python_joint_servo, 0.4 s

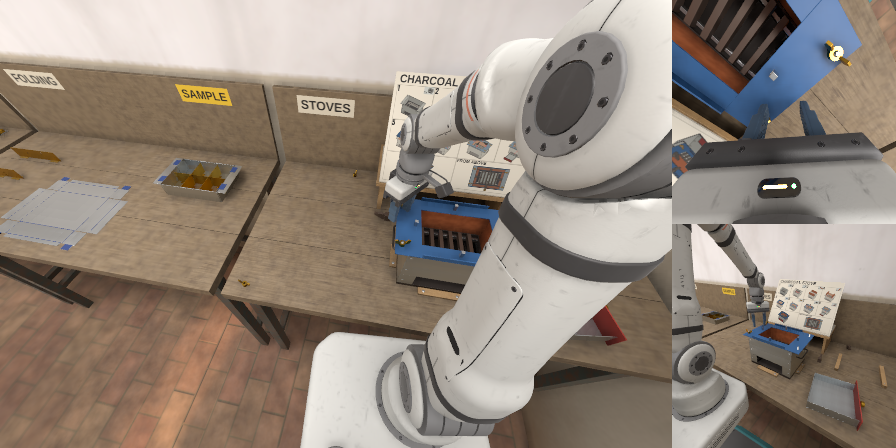R joints -5 7 124 0 50 -40, 447 34 177, 0 0 -100, -72 70 0, 44. Torso joints 469. Base. Camera -2 157 674, 62 6 -78, 10 -100 0
arm.servo_j([-0.092, 0.115, 2.161, -0.005, 0.868, -0.706])
arm.gripper.move(0.044)
torso.move(0.469)
base.move(0.000, 0.000, 0.000)

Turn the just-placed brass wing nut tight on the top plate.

arm.servo_j([-0.159, 0.194, 2.058, -0.002, 0.896, -0.642])
